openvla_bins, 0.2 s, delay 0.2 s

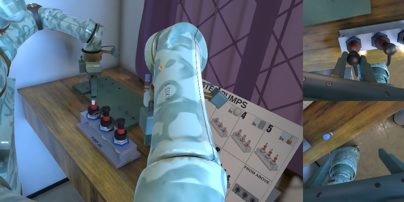R 19 110 478, -8 86 50, 39 49 -78, 110. L -210 -39 917, -8 86 50, 32 50 -81, 28. Base. Camera 614, 8 -86 -50

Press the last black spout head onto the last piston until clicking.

128 128 128 128 128 128 255 128 128 128 128 128 128 0 128 128 128
